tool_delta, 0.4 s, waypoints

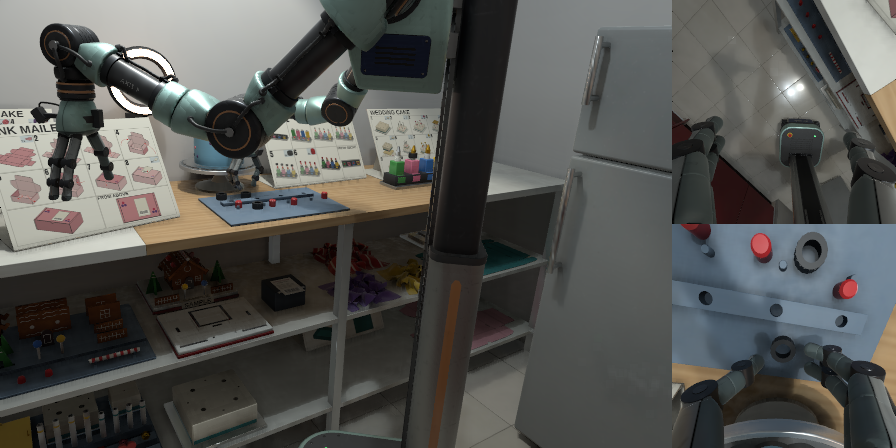R -268 407 1562, -1 100 -2, -70 -2 -71, 43, tips 0 -30 145, 12 30 146, -12 30 146. L -445 246 888, 0 100 0, 12 0 99, 126, tips 0 75 145, 12 -74 147, -12 -74 147. Base. Camera 466, 2 32 95, 100 -6 0

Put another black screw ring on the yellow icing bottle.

R499497532500500500499t500500500i500500500m500500500 L500500500500500500500 B500500500
